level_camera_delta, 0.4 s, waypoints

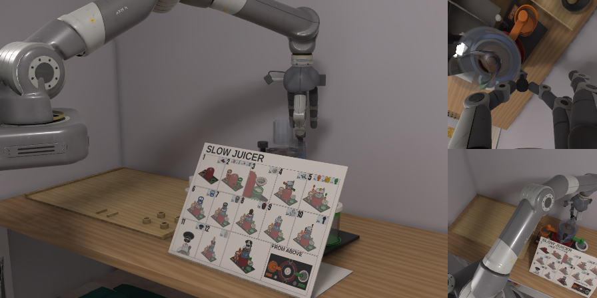R 209 314 1600, 0 100 0, 20 0 98, 22, tips 0 -24 176, 30 99 175, 0 21 178, -30 99 175. Base. Camera 595, 0 22 97, 100 2 0

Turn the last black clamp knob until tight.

R499500500500410500508t500496500i500501499m500503500r500500500 B500500500
